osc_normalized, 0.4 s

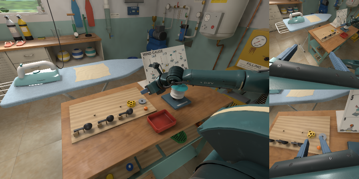R 492 -396 154, 69 11 -71, 17 -98 1, 36. L 370 389 391, 57 -62 -53, -77 -63 -9, 110. Base. Head -35 36. Camera 101 -50 533, 67 -46 -58, -57 -82 0

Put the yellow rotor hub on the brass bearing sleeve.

[0.381, 0.193, -0.363, 0.003, 0.013, 0.288, 0.35, 0.000, 0.000, 0.000, 0.000, 0.000, 0.000, -1.00, 0.000, 0.000, 0.000, 0.000, 0.000]
